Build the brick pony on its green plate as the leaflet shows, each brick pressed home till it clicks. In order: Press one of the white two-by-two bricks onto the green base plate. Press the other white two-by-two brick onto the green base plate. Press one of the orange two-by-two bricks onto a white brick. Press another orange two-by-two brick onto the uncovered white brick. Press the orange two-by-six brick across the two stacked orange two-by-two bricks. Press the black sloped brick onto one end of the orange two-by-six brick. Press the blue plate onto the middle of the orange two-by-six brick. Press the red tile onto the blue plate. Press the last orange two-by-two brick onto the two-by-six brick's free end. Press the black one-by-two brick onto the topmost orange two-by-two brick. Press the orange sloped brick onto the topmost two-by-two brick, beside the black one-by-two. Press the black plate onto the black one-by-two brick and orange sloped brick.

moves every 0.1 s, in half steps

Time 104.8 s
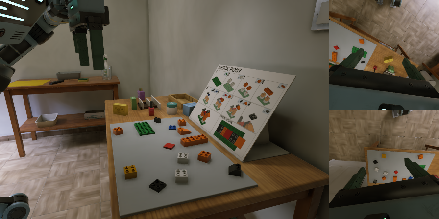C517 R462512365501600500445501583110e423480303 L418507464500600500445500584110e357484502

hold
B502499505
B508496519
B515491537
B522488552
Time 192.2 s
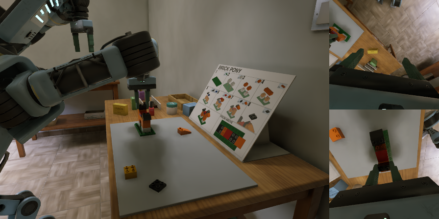C517 R479563456500600500405501468030e486506380 L411507492500600500423500564110e343484510

R500516504
R500504504
R500502504
hold
hold
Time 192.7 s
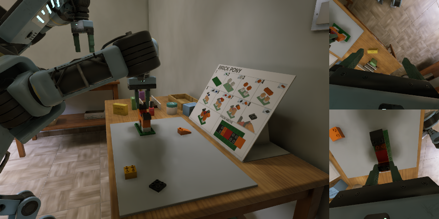C517 R479563457500600500405500468030e486506380 L412507492500600500423500564110e343484510

R498502501500500500514
hold
hold
hold
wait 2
R501474502
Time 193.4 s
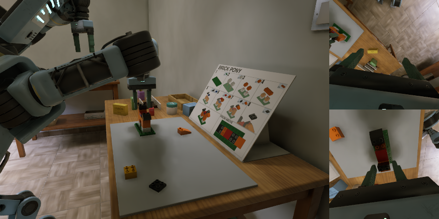C517 R479563457500600499405500468044e486506381 L412507492500600500423500564110e343484510

R504450500501504502500
R521448491500522500500e497490488
R541464483500544500500
R560490475500558500500
R570512472500564500500
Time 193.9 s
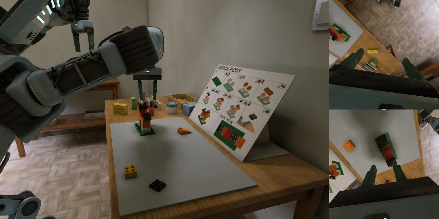C517 R487554454500600500400500496044e486504377 L412507492500600500423500564110e343484510

R571528471499566498500
R570534472499566498500
R567540471500564500500
R565544472500564500500
R564548473499564498500e509526487
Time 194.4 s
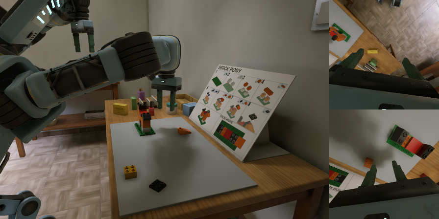C517 R504562447499600500413499549044e487508372 L412507492500600500423500564110e343484510

R560550475499564498500
R552550478499560498500
R543546482500552500500
R530538488500542500500
R521530491499530498500
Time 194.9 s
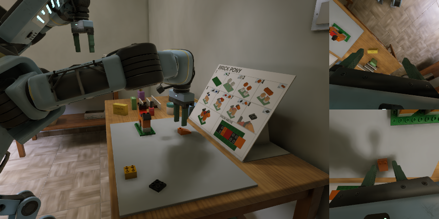C517 R519576441499600500455500589044e489513371 L412507492500600500423500564110e343484510

R509518496501516497500
hold
hold
hold
hold
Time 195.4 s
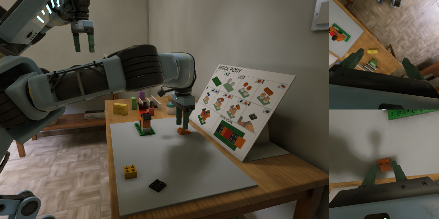C517 R520578441500600500461500592044e489514370 L412507492500600500423500564110e343484510

R500516500
R500530500
R500532500
R500520500
R500510500
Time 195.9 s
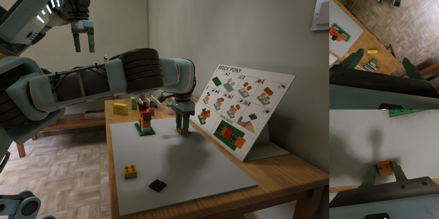C517 R520584441500600500461500592044e490516371 L412507492500600500423500564110e343484510

hold
hold
R500500500500502500475
hold
hold
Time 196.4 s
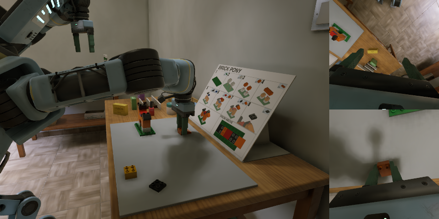C517 R520584441500600500462500592031e490516371 L412507492500600500423500564110e343484510

hold
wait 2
R500474500
R497450502500496500500
R480442510501476502500
R461448521498454501500
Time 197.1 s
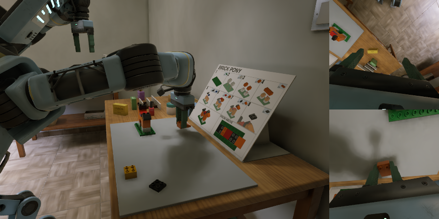C517 R520577441500600500459500591031e489513370 L412507492500600500423500564110e343484510

R449450528498442501500e494484506
R441450531500436500500
R437454531501434502500
R436454534501434502500
R435456535500436500500
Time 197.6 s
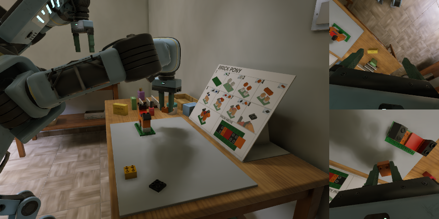C517 R503562449500600500413500549031e487507374 L412507492500600500423500564110e343484510

R435462535500436500500
R433464536501434502500
R432470535500436500500e492488529
R433480533500440500500e493492533
R441494531498446501500e495498532
